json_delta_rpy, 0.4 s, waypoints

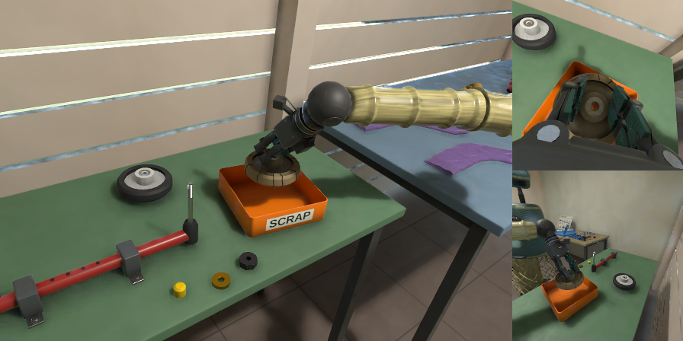R 744 -445 160, 60 -20 -78, -32 -95 0, 45. Camera 347 275 628, 43 -72 -54, -82 -56 9

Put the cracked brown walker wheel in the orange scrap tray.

{"arm": {"position": {"x": -0.4, "y": 0.6, "z": -29.6}, "grip": 0.32}}
